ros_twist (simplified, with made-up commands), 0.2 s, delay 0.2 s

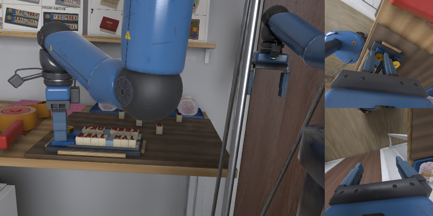R 571 -93 137, 0 0 -100, 0 100 0, 94. L 307 460 47, 1 0 -100, 94 35 1, 25. Base. Camera -300 190 288, 97 4 -25, 6 -100 6

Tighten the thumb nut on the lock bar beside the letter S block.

right_twist: {linear: {x: 0.000, y: 0.000, z: 0.000}, angular: {x: 0.00, y: 0.00, z: 0.00}}
right_gripper: {position: 0.094}
left_twist: {linear: {x: 0.000, y: 0.000, z: 0.000}, angular: {x: 0.00, y: 0.00, z: -0.06}}
left_gripper: {position: 0.040}
cmd_vel: {linear: {x: 0.000, y: 0.000}, angular: {z: 0.00}}
